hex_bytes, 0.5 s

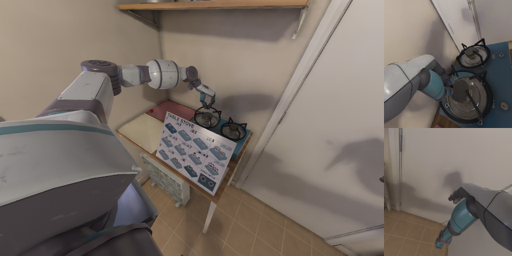R 651 443 162, 0 100 0, 71 0 71, 119, tips 21 -14 152, 30 130 154, 6 130 154. L 108 493 771, 4 100 1, -100 4 -7, 0, tips 22 -46 153, 29 -67 154, 6 -66 154. Base. Head 45 42. Camera 688, 0 67 74, 100 0 0

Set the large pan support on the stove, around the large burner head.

80080080080080080000080080080080080080080080080079D80B8807ED7FC7CCFFF800800800800800800800800800800800800800800
